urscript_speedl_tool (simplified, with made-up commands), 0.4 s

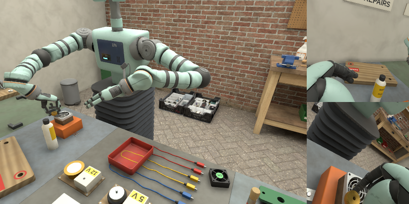R -446 441 734, 0 100 0, 84 0 54, 12, tips 13 23 104, 14 57 105, 6 38 52. L -212 326 649, -71 58 41, 50 0 87, 81, tips 13 10 103, 18 -89 104, 3 -89 105. Base. Camera 544, 1 45 89, 100 -3 0

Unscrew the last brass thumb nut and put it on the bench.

right: speedl(in_tool([0.003, 0.000, 0.000, 0.01, 0.02, 2.03]), a=5)
right: rq_move(200)
right: set_thumb([-0.001, -0.009, 0.000])
right: set_index([0.001, 0.014, 0.001])
right: set_middle([0.000, 0.000, 0.000])
left: speedl(in_tool([0.002, 0.000, 0.002, 0.00, 0.00, 0.00]), a=5)
left: rq_move(0)
left: set_thumb([0.000, 0.000, 0.000])
left: set_index([0.000, 0.000, 0.000])
left: set_middle([0.000, 0.000, 0.000])
set_base([0.000, 0.000, 0.000])
